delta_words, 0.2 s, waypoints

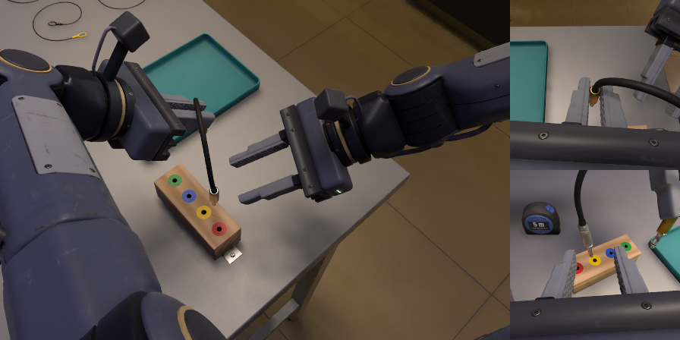R 9 509 290, -85 51 -13, -25 -18 95, 40. L -50 465 355, 64 63 44, 56 0 -83, 11. Camera 1499, 4 86 51, 100 -4 0

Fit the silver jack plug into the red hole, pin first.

R right 3 down 2 near 10 tipaway 3 cw 3 tipright 2 L right 0 tipaway 0 close 11
